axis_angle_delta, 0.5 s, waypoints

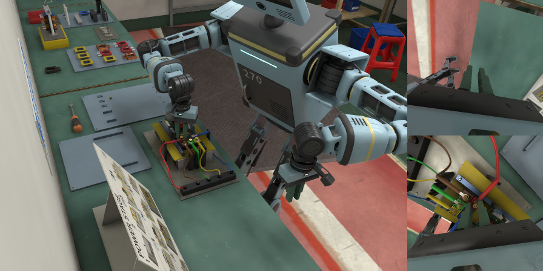R 435 -83 97, 0 1 -100, 60 -80 -1, 14. L 400 393 144, 1 0 -100, 96 -28 1, 15. Base. Camera 1088 751 911, -54 -59 -61, -76 65 3

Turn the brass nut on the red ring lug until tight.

right position: 0.0 0.0 0.0; rotation: -0.01 -0.01 1.00 67.7
left position: 0.0 0.0 0.0
base: 0.0 0.0 0.0
